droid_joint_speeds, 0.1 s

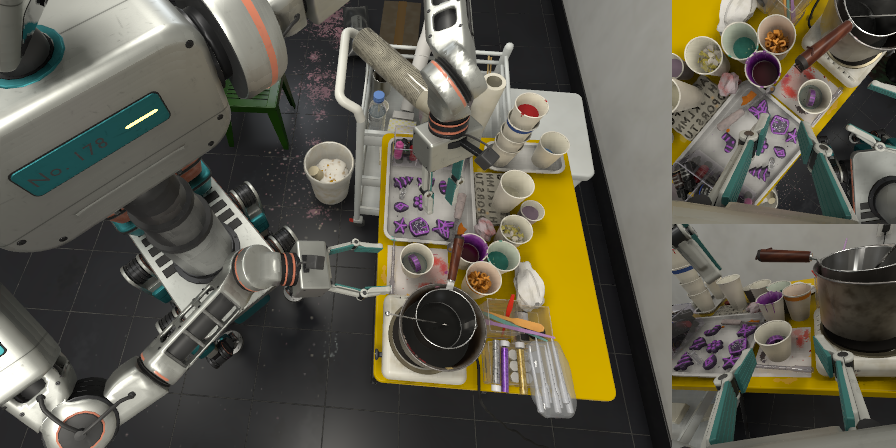R joints 56 3 -96 101 8 -55 -98, 449 264 93, 50 78 -37, 84 -54 0, 80. L joints -8 102 6 130 -113 76 4, 442 431 184, 25 -8 -97, -30 -95 0, 40. Torso joints 259. Camera 603 50 871, -34 25 -91, 65 76 -3

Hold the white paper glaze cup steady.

done
